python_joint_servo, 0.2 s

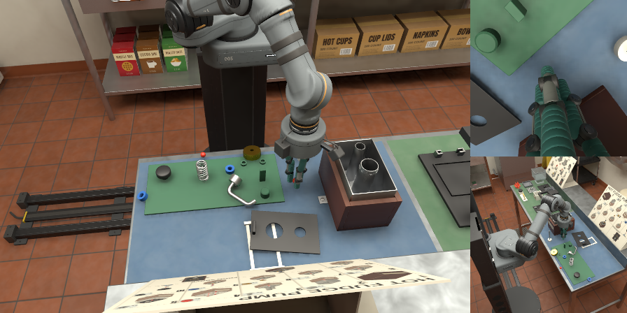R joints 52 -86 52 85 -13 50 110, 517 120 818, 0 1 -100, -100 -2 0, 14. Torso joints 735. Base. Camera 1081 -63 1571, -66 3 -75, 8 100 -3
arm.servo_j([0.903, -1.496, 0.911, 1.482, -0.223, 0.866, 1.912])
arm.gripper.move(0.014)
torso.move(0.735)
base.move(0.000, 0.000, 0.000)

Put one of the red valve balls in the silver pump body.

arm.servo_j([0.843, -1.457, 0.816, 1.474, -0.259, 0.990, 1.854])
arm.gripper.move(0.004)
